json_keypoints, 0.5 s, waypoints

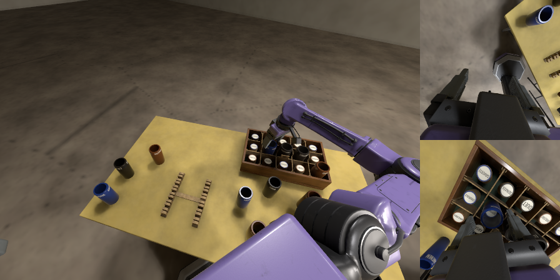R 409 -532 130, 14 1 -99, 0 -100 -1, 72. L 379 376 302, 0 0 -100, 0 -100 0, 94. Base. Head -29 49. Camera 118 -38 703, 58 -32 -75, -48 -87 0
{"right": {"points": [391.9, -532.5, 248.8, 408.9, -485.3, 130.4, 409.2, -577.8, 129.7]}, "left": {"points": [379.2, 376.2, 422.4, 378.7, 319.2, 302.4, 378.7, 433.2, 302.4]}, "base": [0.0, 0.0, 0.000], "head": [-0.506, 0.850]}

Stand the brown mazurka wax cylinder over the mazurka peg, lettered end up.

{"right": {"points": [471.8, -364.5, 279.7, 493.8, -317.7, 162.0, 494.0, -410.1, 161.5]}, "left": {"points": [379.3, 376.8, 422.2, 378.8, 319.7, 302.2, 378.8, 433.7, 302.1]}, "base": [0.3, 0.1, 0.000], "head": [-0.505, 0.850]}
